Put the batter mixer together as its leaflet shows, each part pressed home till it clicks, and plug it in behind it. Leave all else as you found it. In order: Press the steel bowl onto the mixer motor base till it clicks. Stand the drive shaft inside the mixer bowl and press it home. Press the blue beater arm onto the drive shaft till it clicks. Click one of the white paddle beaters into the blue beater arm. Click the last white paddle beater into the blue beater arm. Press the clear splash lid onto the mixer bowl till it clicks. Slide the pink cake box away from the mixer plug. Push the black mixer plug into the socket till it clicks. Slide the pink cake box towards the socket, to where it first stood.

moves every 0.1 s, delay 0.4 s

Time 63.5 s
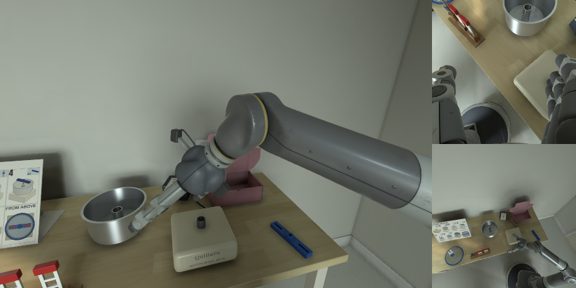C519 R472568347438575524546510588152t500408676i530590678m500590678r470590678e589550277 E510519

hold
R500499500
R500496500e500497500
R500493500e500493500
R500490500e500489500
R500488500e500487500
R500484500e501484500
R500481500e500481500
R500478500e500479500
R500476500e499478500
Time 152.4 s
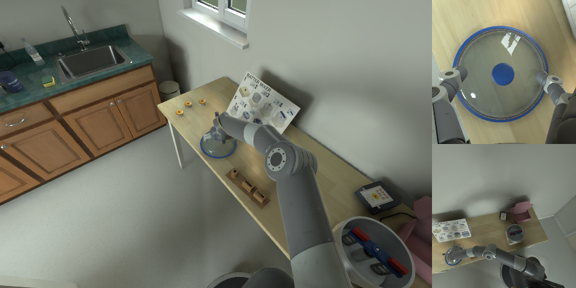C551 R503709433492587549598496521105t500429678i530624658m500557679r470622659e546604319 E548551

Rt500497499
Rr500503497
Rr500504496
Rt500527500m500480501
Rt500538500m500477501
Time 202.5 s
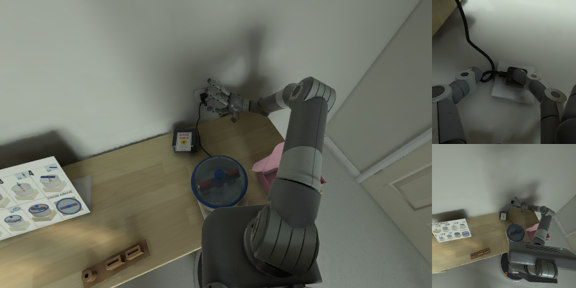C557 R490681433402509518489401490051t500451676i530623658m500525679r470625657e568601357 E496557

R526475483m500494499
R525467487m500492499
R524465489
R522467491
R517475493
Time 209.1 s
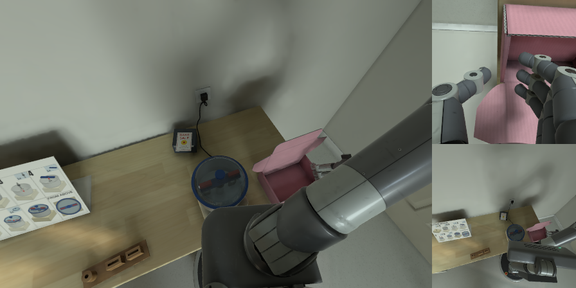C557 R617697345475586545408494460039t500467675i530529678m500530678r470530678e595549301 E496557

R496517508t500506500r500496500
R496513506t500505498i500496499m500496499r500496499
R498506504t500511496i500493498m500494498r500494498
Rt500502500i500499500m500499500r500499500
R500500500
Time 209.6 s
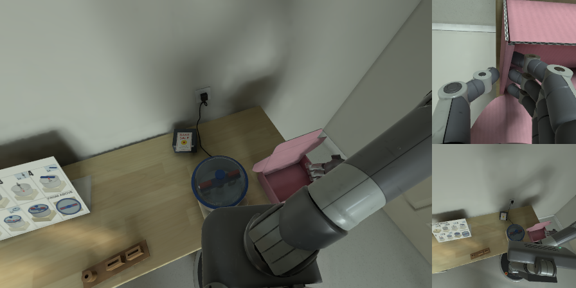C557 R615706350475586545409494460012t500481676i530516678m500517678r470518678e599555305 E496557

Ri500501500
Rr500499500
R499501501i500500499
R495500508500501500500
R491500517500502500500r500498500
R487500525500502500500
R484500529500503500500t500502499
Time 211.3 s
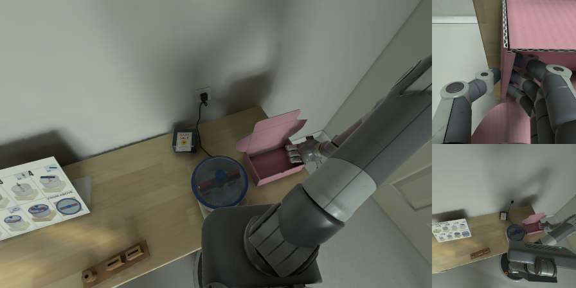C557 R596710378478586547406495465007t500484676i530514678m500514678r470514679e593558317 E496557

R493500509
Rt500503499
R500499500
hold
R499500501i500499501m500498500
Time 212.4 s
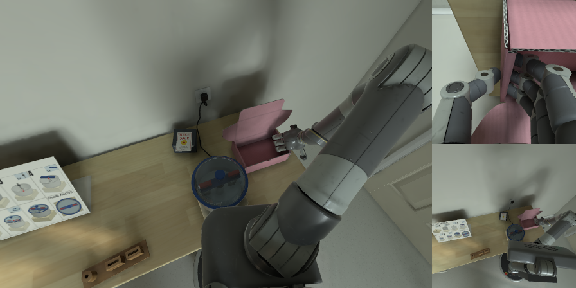C557 R583710393478586547406495465007t500484676i530514679m500514678r470514678e587559325 E496557

R474499521500499500500
R474500520t500504499m500498499
R474500519501499500500
R475500517
R479499515500499500500i500499500
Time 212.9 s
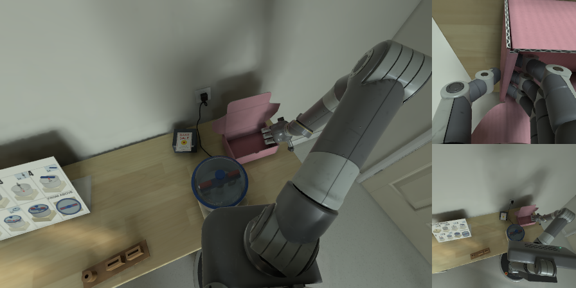C557 R569710404477586546407495463007t500484676i530514678m500514678r470514678e581561331 E496557

R483499512
R490500507
hold
Ri500499500
hold
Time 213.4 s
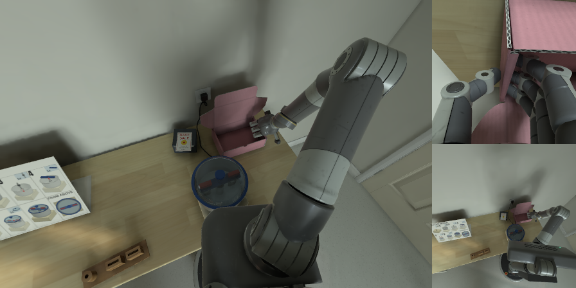C557 R556710414477586546408495462006t500484676i530514678m500514678r470513678e575563337 E496557

hold
Rr500497499
hold
R501500500i500498500
Ri500498499
Rt500503498
Rm500498499
hold
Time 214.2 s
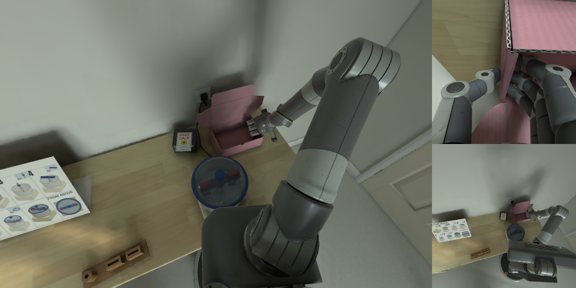C557 R553710416476586546408495461006t500484676i530514678m500514678r470514678e573563338 E496557

Rt500495499i500507500m500507499r500506499
Rt500484499i500518499m500518499r500517499
Rt500472499i500528499m500528499r500525499
Rt500470500i500527500m500528500r500529500
Rt500480501m500518501r500520501
Ri500508501r500510501
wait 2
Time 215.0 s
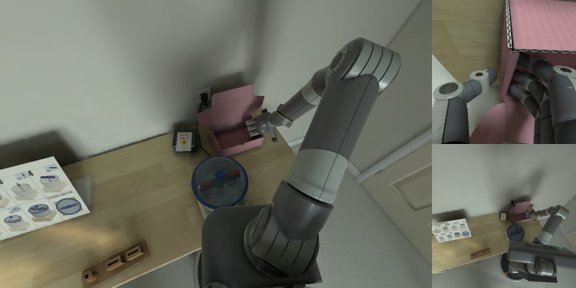C557 R554710416476586546408495461032t500472675i530528677m500528677r470526677e573563338 E496557

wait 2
R501495498
R503488495
R505480491
R506474487
R507470486
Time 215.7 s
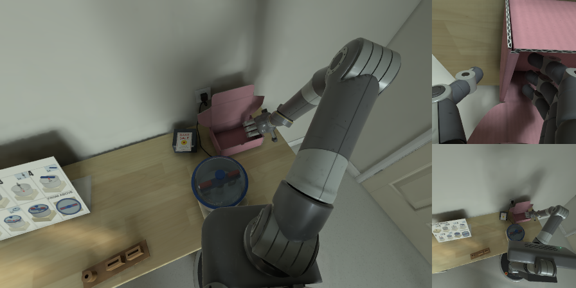C557 R553710415476586546408495461070t500453676i530546678m500546678r470545678e573563337 E496557

R508468485
R508466484
R508463483
R508460482
R509459481
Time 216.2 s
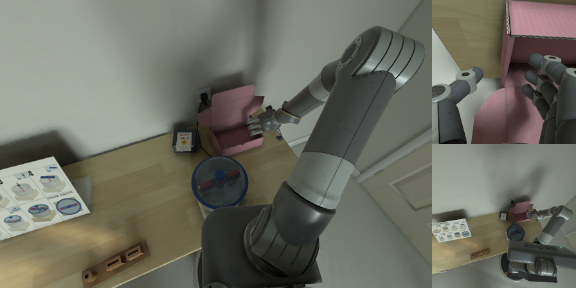C557 R556698411477586546408496462070t500453676i530546678m500546678r470545678e572553330 E496557

R509460482
R509462483
R507468486
R506477490
R504487494
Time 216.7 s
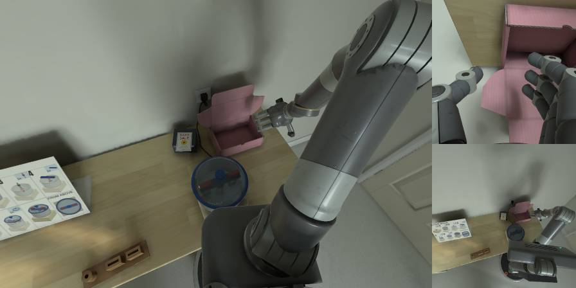C557 R561677401477586546408496462070t500453676i530546678m500546678r470545678e561537315 E496557

R501495498
hold
R500500501
hold
hold
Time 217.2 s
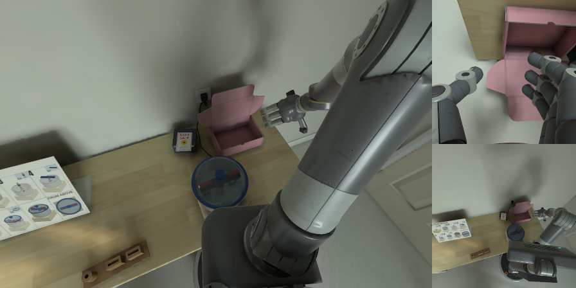C557 R565662394477586546408495462070t500453676i530546678m500546678r470545678e554529302 E496557

hold
hold
hold
hold
hold
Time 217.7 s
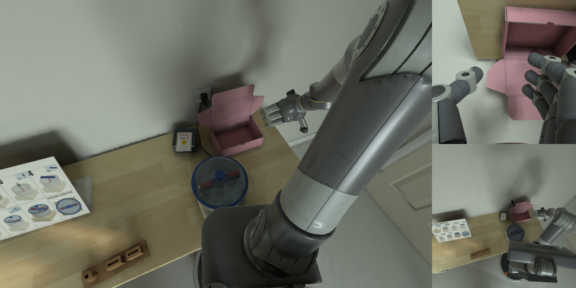C557 R565662394476586546408495461070t500453676i530546678m500546678r470545678e554529302 E496557

hold
hold
hold
hold
hold
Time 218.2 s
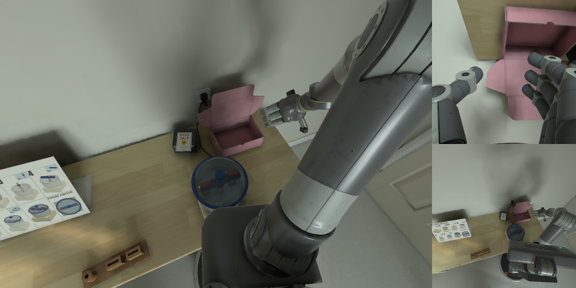C557 R565662394476586546408495461070t500453676i530546678m500546678r470545678e554529302 E496557

done
